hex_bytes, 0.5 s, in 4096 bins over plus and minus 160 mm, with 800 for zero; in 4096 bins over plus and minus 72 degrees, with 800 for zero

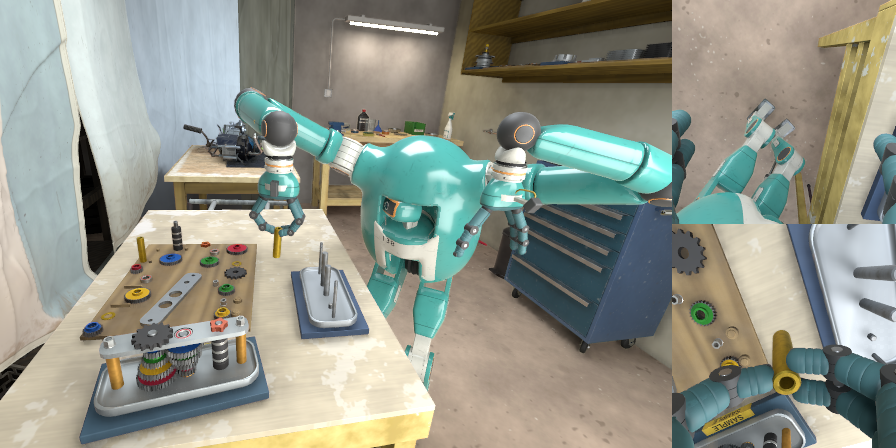R -111 319 744, 0 100 -1, 100 0 -8, 8, tips 0 -14 130, 12 10 130, -12 12 131. L 342 285 665, 0 100 0, -96 0 -29, 126, tips 0 75 145, 12 -74 147, -12 -74 147. Base. Camera 503, 3 36 93, 100 -7 0

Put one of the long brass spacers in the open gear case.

56CD197AF80A7FF6CEFFF800800800800800800800800800800800800800800800000800800800800800800800800800800800800
